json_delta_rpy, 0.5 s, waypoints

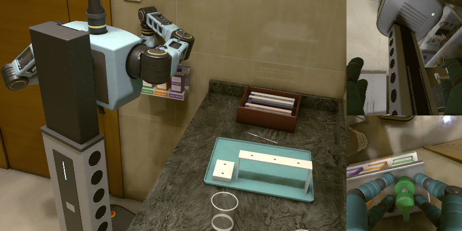R 464 128 948, 0 0 -100, -10 99 0, 27, tips 19 -21 131, 19 22 131, -19 22 131, -19 -22 131. L 155 229 784, -41 -39 -82, 54 -83 13, 112, tips 19 66 131, 19 -66 131, -19 -66 131, -19 66 131. Base. Camera -816 -959 1644, 69 51 -51, 60 -80 1

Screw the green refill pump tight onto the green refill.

{"right": {"position": {"x": 0.6, "y": 0.4, "z": 0.4}, "rotation": {"roll": 0.0, "pitch": 0.1, "yaw": 73.3}, "grip": 0.25, "thumb": {"thumb_x": -0.1, "thumb_y": -0.8, "thumb_z": -0.1}, "index": {"index_x": 0.0, "index_y": 0.4, "index_z": 0.0}, "middle": {"middle_x": 0.0, "middle_y": 0.0, "middle_z": -0.3}, "ring": {"ring_x": 0.0, "ring_y": -0.6, "ring_z": 0.0}}, "left": {"position": {"x": 0.0, "y": -0.1, "z": 0.1}}, "base": {"forward": 0.1, "left": 0.1, "turn_left": 0.0}}
